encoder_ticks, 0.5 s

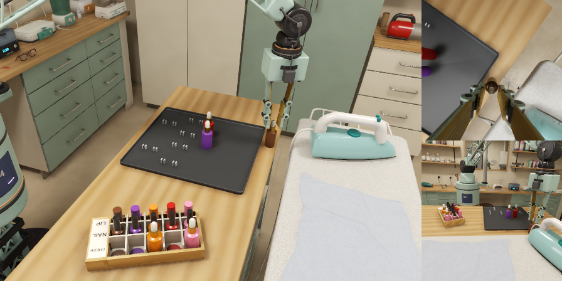R joints -28 55 70 0 55 -88, 882 459 106, -1 0 -100, 89 45 -1, 32. Torso joints 148. Camera 956 -569 729, -22 78 -58, 95 30 4
1725,2677,2844,2048,2675,1043,32,148

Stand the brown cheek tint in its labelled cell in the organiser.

1725,2685,2850,2047,2659,1044,32,148
